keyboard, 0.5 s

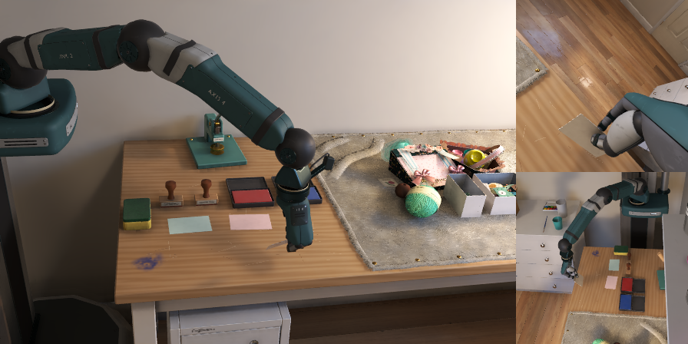R 107 694 956, -14 81 57, 23 58 -78, 0, tips 15 38 123, 17 49 124, 7 45 63. Camera 1543, 3 49 87, 100 -5 0

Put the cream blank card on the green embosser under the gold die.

> a7 r3 w12 e3
